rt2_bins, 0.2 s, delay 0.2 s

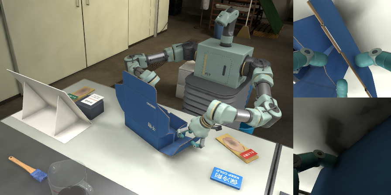R 532 -226 7, 42 -4 -91, 11 99 0, 10, tips 0 -16 132, -5 5 130, -16 5 129. L 582 111 90, -11 -51 -85, 18 84 -52, 45, tips 0 29 132, 27 -16 132, -28 -16 132. Base. Camera 1426 501 803, -70 -52 -49, -62 79 4

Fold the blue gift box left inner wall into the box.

0 128 128 128 128 128 128 255 128 128 128 128 128 128 128 128 128 123 102 137 128 128 128 176 128 129 128 128 128 128 128 128 128 128 128 128
